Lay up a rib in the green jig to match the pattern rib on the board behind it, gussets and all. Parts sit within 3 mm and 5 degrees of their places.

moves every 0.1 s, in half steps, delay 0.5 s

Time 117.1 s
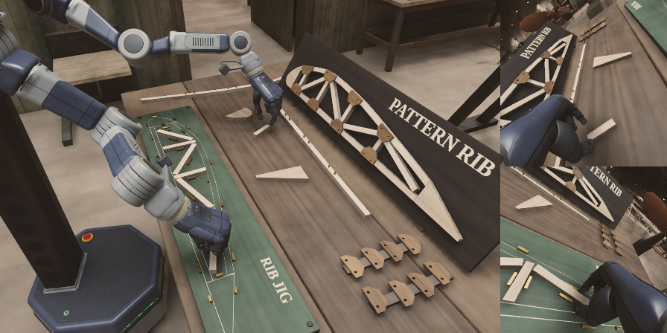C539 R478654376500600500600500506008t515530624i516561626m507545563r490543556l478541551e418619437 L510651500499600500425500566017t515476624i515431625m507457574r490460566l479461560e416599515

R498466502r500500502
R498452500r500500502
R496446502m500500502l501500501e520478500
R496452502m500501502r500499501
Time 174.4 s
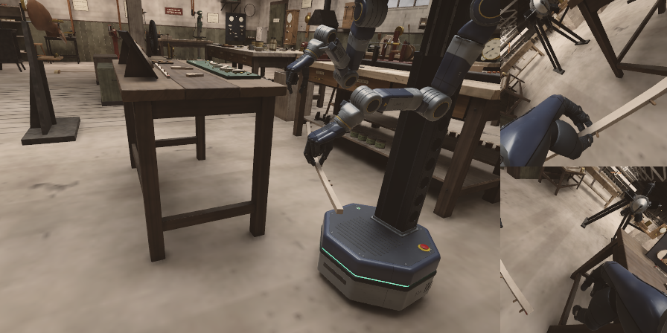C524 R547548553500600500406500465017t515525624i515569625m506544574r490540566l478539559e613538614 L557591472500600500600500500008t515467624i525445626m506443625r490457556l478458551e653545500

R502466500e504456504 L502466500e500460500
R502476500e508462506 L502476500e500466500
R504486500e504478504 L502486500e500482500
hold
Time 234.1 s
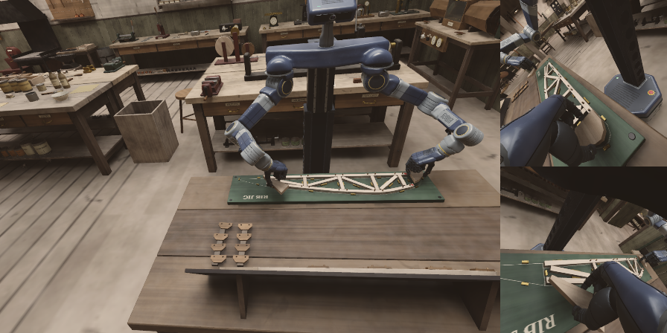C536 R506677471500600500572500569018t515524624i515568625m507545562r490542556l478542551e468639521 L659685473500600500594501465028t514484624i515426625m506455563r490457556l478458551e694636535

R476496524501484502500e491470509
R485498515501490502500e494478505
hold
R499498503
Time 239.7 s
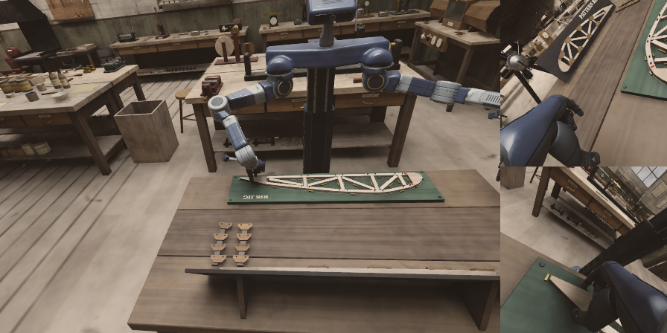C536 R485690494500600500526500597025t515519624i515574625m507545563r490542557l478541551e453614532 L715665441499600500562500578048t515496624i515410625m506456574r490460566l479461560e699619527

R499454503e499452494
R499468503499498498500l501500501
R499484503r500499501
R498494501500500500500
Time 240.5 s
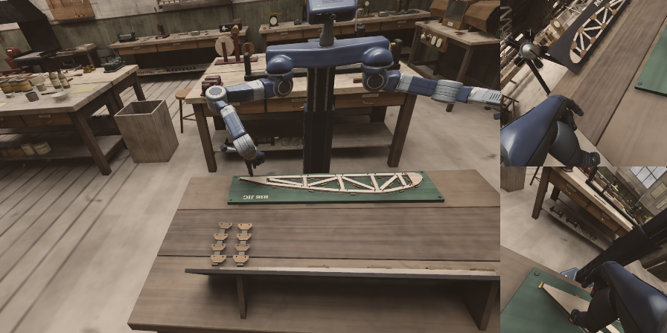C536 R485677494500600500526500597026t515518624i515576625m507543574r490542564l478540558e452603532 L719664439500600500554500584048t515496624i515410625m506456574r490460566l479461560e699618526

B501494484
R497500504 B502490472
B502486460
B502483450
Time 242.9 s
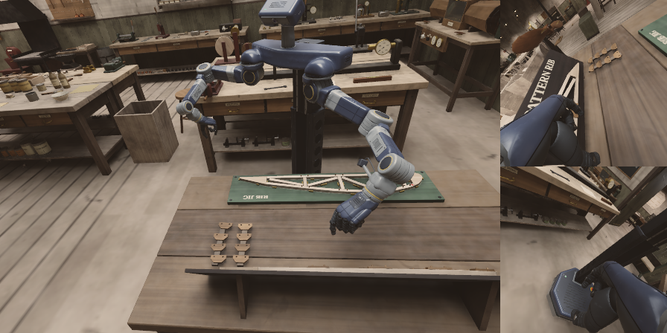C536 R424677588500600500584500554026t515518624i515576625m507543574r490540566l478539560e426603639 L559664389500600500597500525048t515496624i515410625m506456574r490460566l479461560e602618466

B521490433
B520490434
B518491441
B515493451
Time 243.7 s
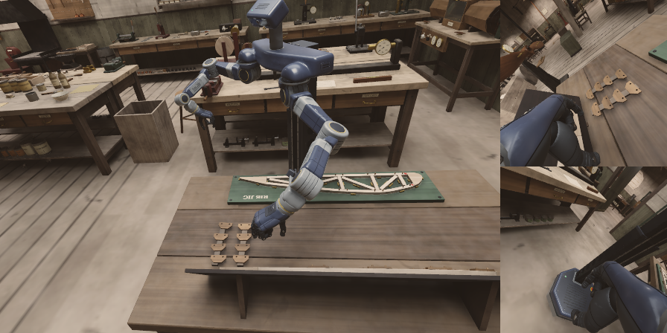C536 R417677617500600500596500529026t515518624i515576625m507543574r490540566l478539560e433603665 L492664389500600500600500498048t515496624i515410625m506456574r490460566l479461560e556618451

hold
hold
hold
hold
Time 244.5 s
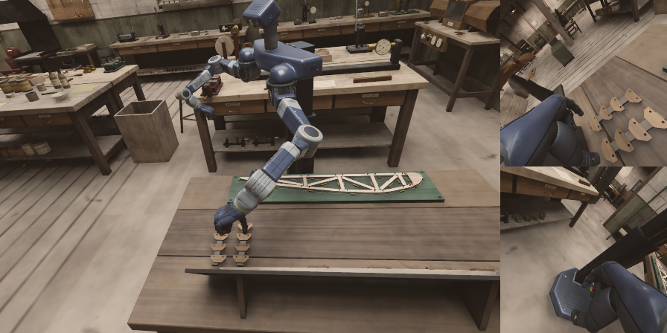C536 R418676629500600500598500518026t515518624i515576625m507543574r490540566l478539560e438603676 L468664394500600500599500487048t515496624i515410625m506456574r490460566l479461560e537618449

L506532499
L511552494
L514566493500498500500
L516572492
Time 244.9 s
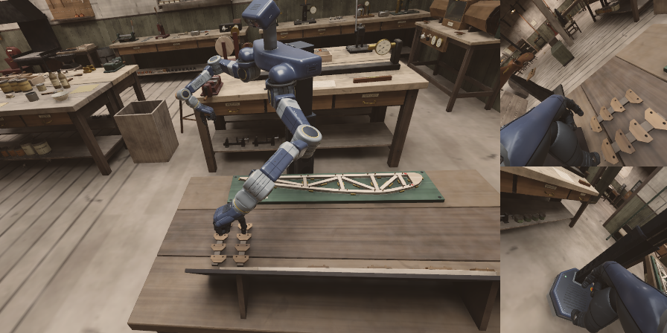C536 R417677629500600500598500518026t515518624i515576625m507543574r490540566l478539560e438603676 L467664394500600500599500487048t515496624i515410625m506456574r490460566l479461560e537618449

L514568493
L512552496
L508534498
L504516500
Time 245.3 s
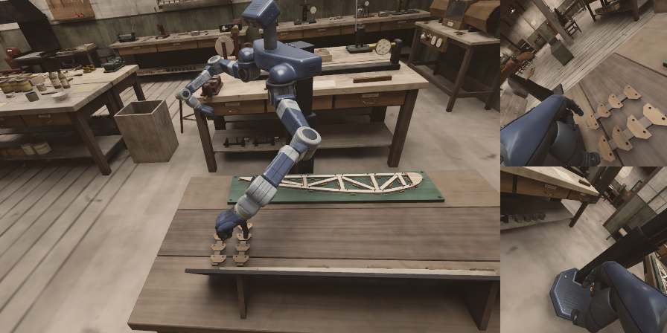C536 R417677630500600500598500518026t515518624i515576625m507543574r490540566l478539560e437603676 L468671393500600500599500487048t515496624i515410625m506456574r490460566l479461560e536621450

L503502501500498500500
hold
hold
hold
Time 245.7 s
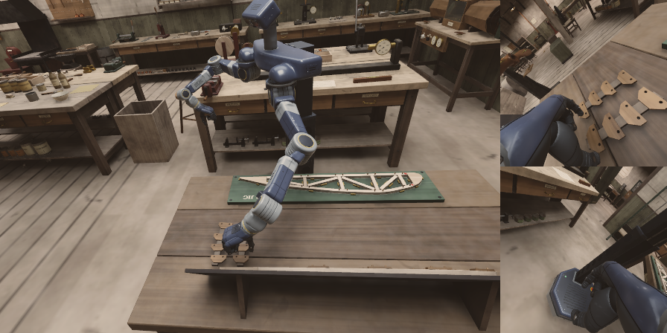C536 R417677629500600500598500518026t515518624i515576625m507543574r490540566l478539560e437603676 L471685391500600500599500488048t515496624i515410625m506456574r490460566l479461560e533627451

hold
hold
hold
hold
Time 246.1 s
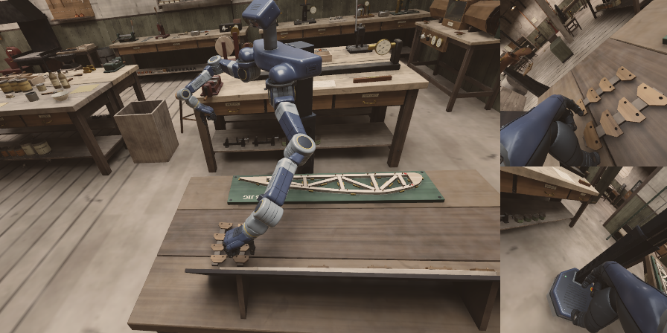C536 R417677630500600500598500518026t515518624i515576625m507543574r490540566l478539560e438603676 L471687391500600500599500489048t515496624i515410625m506456574r490460566l479461560e532628452

R499500503500508500500 L500512504
R497500506500516500500 L500528504e491504500
R495500507500518500500 L502532504
R493500508500518500500 L504526503t500496500i500504500
R495500507500518500500 L502514504t500495500i500505500
R495500507500522500500t500499500i500501500 Lt500495500i500505500
R489500513498538501500e515506512 L501498502t500495500i500505500
R481500519498556501500t500498500i500502500e526508520 Lt500496500i500505500
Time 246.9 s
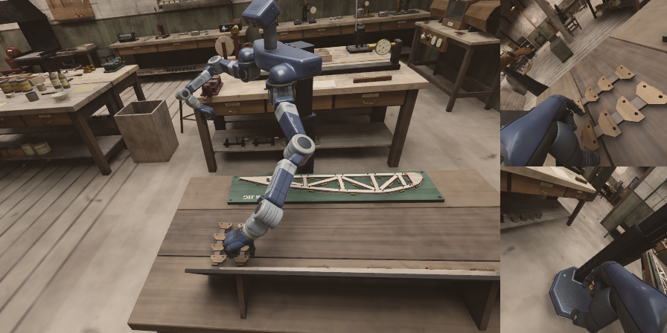C536 R417677630500600500599500512026t515518624i515576625m507543574r490540566l478539560e438603676 L471690391500600501599500489048t515496624i515410625m506456574r490460566l479461560e531629452

R476502524500566500500e530506523 Lt500496500i500505500
R476502524500570500500t500498500 Lt500496500i500505500
R476500524501572502500i500501500 Li500505500
R476500524501572502500t500498500i500502500e545510526 Li500503500
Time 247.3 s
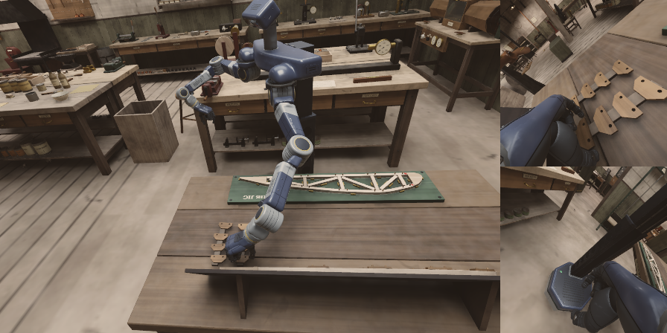C536 R415677631501600500600499498026t515518624i515576625m507543574r490540566l478539560e440604678 L471694391500600500599500489042t515492624i515414625m506456574r490460566l479461560e530630452

R476500524500572500500e541508522 Lt501492499i501508499m500500498r500500498l500500498
R475500522498570501500t500498500e542508521 L501494502t501486498i501513498m500500497r500500497
R475502522498570501500i500501500e548504523 L501472502i502514498m500500497l501500497
R475500522501572502500t500498500i500501500e547502521 L499446503t501484498i502515498m500500497r500500497
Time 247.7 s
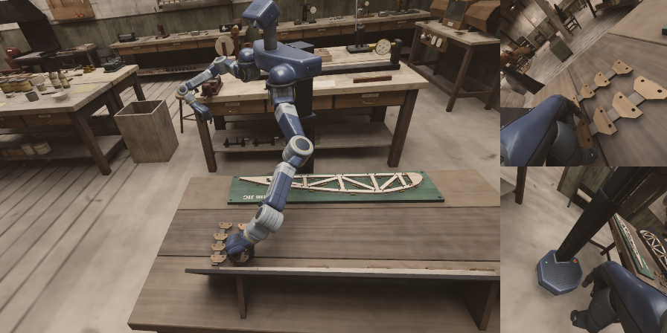C536 R410677635501600500588499453029t515516624i515578625m507543574r490540566l478539560e446606683 L471694391500600500599500489035t515488624i515419625m506456574r490460566l479461560e531630452

R478500523501572502500i500501500e550504519 L485430519498490501500m500500497r500500497l501499498
R478500523498570501500i500502500e551504516 L467430537500476500500m500500497l500500498
R478500523498568501500e543496514 L448456561500462500500i501516498m500500497r500500497l500500498
R477500521501566502500t500498500i500502500 L431482579500452500500
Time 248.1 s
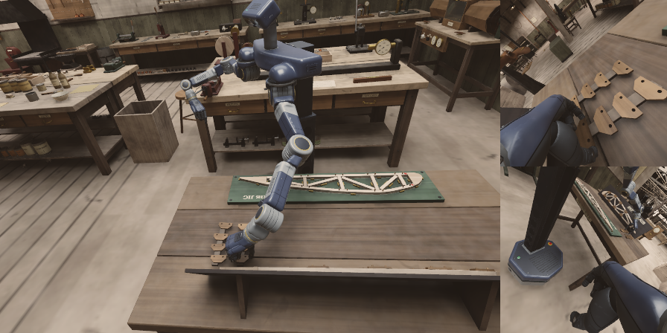C536 R405677640501600500551500414032t515514624i515579625m507543574r490540566l478539560e456608688 L471694391500600500599500489034t515487624i515421625m506456573r490460564l479461558e530629452

R476500519501566502500 L422496588500448500500m500500497r500499497l500499498
R476500519500566500500t500499500e531484508 L420496589501448502500e499522512
R479502520500566500500t501499500i500501500e523472506 L417496593502446504500i501515498m500500497r500499498l500499498e468552517
R478502523500568500500e515458503 L416494593501442502500e444556513
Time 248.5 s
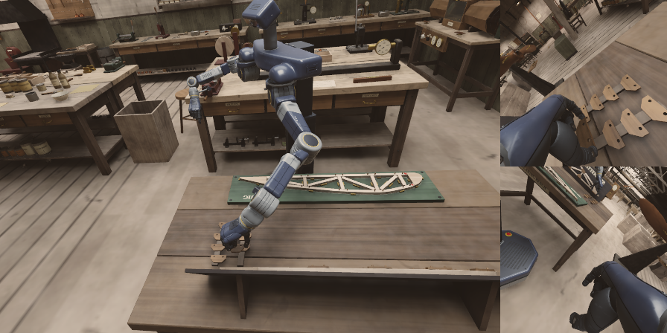C536 R399677645500600500499500400034t515513624i515581625m507543574r490540566l478539560e467609692 L468681395500600500600500497033t515487624i516421625m506456569r490460561l479460555e539627453

R477500521501572502500t500498500i500501500e502438499 L416494591500440500500
R475500522501572502500i500501500e479412490 L416494591500440500500m500499499r500499499l500499499
R482498514498552501500t500499500e479440490 L438496568498456501500
R492496506498524501500e506506503 L472498528498480501500
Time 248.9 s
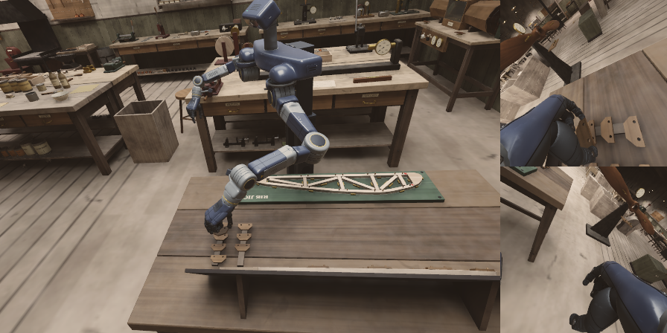C536 R394678649500600500450500413036t514511624i515582625m507543574r490540566l478539560e475606694 L452679413501600499594499534033t515487624i515421625m506456565r490459558l478459553e545631456

Re523556510 L498500505r499499499
Re528572510
Re527578504
Re524582499
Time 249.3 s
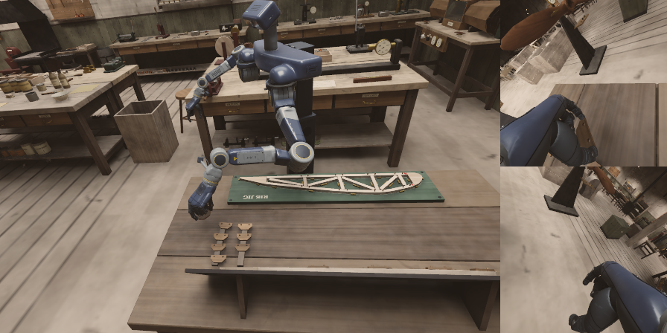C536 R389678653501600501417501445038t515510624i515583625m507543574r490540566l478539560e475593694 L435678431500600500575500566033t515487624i515421625m506456564r490459557l478459552e530640457

Re520586492
Re518586486
Re514586479
Re509586473
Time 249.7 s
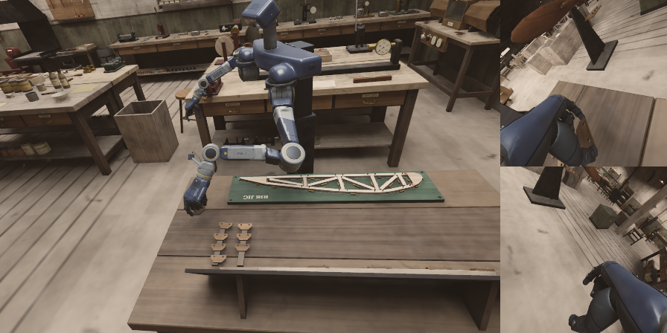C536 R387678655500600500409500460039t515510624i515584625m507543574r490540566l478539560e478600695 L429677437500600500565500576034t515487624i515421625m506455563r490458556l478458551e525640457

Re503584467 L503500501500498500500
Re500582462 L502500499
Re496578457
Re491572453
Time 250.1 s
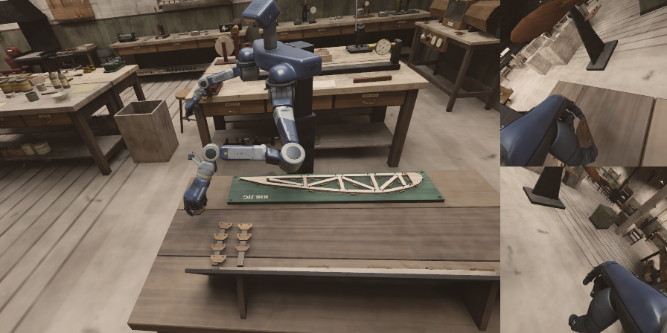C536 R387678655500600500409500460039t515510624i515584625m507543574r490540566l478539560e483619693 L429677437500600500565500576034t515487624i515421625m506455563r490457556l478458551e525640457

Re488566450
Re484562447
Re480556445
Re478550444
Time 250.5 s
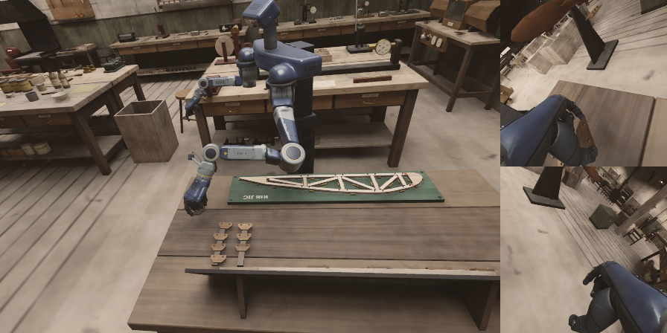C536 R387678655500600499409500459039t515510624i515584625m507543574r490540566l478539560e485637686 L429678437500600500564500576034t515487624i515421625m506455563r490457556l478458551e525640457

Re478544444
Re477538447
R497500504503512501500t500499500i500501500e480530452 L488498515500492500500
R488500511502540499500 L455498553500470500500
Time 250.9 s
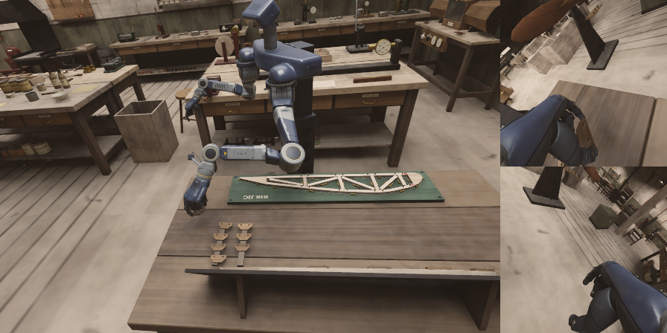C536 R387678655500600499409500459039t515510624i515584625m507543574r490540566l478539560e482652675 L429678437500600500564500576034t515487624i515421625m506455563r490457556l478458551e525640457

R479500520500562500500t500498500i500502500 L424496584500450500500
R474500523500570500500t500499500 L412496595500442500500
R474502523500572500500t500498500i500502500 L414496594500440500500e346482546
R475500522501572502500t500499500i500501500 L419496592500442500500e352472561
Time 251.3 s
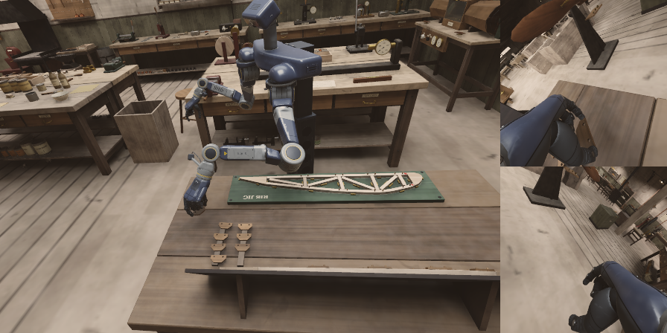C536 R387678654500600499409500459039t515510624i515584625m507543574r490540566l478539560e478662663 L429678437500600500564500576034t515487624i515421625m506455563r490457556l478458551e525640457

R477498521501572502500t500498500i500501500 L428494582498450501500
R477498521501572502500i500501500 L447494563498464501500
R477498521503572501500i500502500 L465496541500476500500
R476498519502572499500 L477498525500484500500
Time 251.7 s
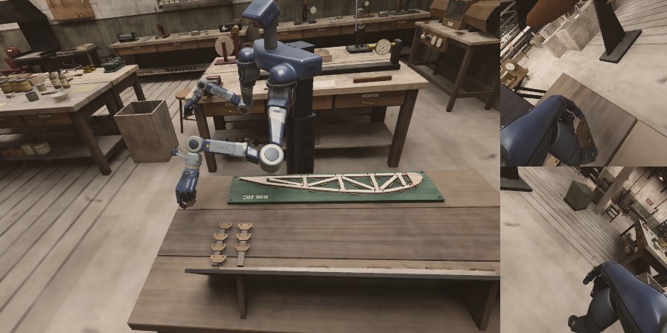C536 R383678658501600500400501498041t515508624i515585625m507543574r490540566l478539560e475666657 L415677452500600500538500593034t515487624i515421625m506455563r490457556l478458551e502640461

R476498519500572500500t500499500e436472502 L489500517500490500500
R476498519500572500500i500501500e433466501 L495498507
R477498521500572500500t500498500i500502500e428464492 L501498502500498500500
R476498519501572502500i500501500e427460486
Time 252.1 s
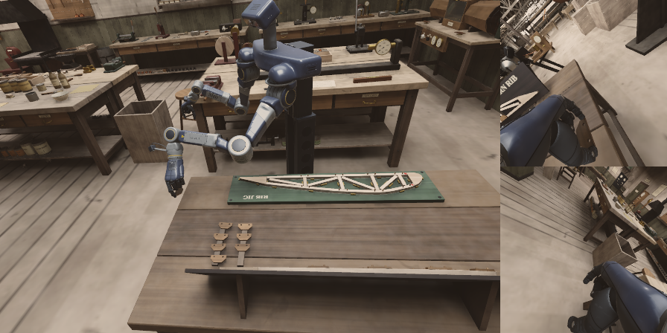C536 R377679663500600499413500550043t515507624i515587625m507543574r490540566l478539560e469665654 L400677469500600500501500600034t515487624i515421625m506455563r490457556l478458551e476635474

R480500517503564501500i500501500
R488498511502544499500
R494498505500526500500
R496498505500518500500
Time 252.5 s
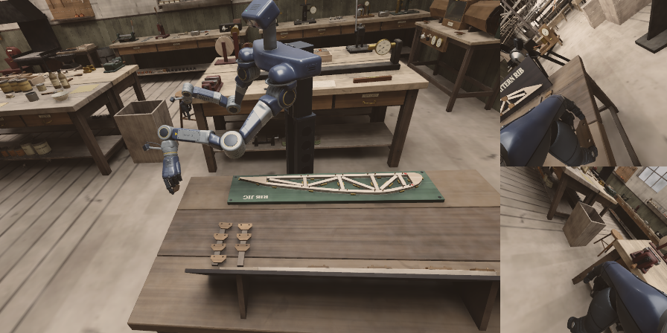C536 R372679668501600499452501588045t515506624i515588625m507543574r490540566l478539560e456660654 L396676473500600500493500600034t515487624i515421625m506455563r490457556l478458551e470633480

R498498505500514500500t500499500
R497498504501514502500
R497498504500514500500
R497498504500514500500
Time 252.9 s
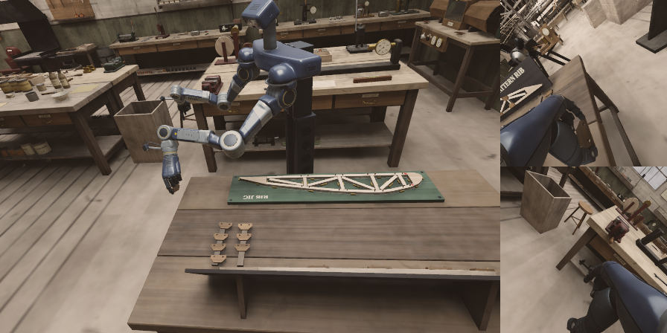C536 R367679671501600500495500600047t515504624i515590625m507543574r490540566l478539560e443653651 L396676473501600500492500600034t515487624i515421625m506455563r490457556l478458551e469633480

R498498501500512500500
hold
hold
hold
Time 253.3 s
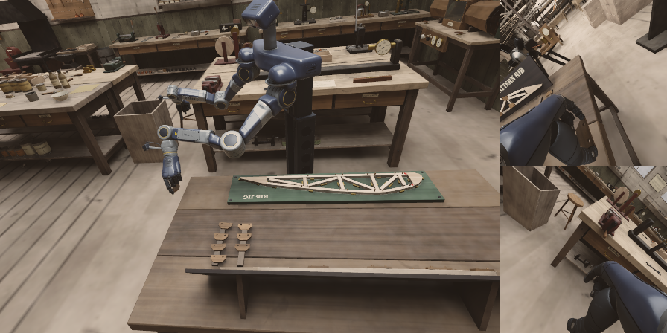C536 R366679672500600500508500600047t515504624i515590625m507543574r490540566l478539560e439650650 L396676473501600500492500600034t515487624i515421625m506455563r490457556l478458551e470633480

hold
hold
L503500496
R504496500
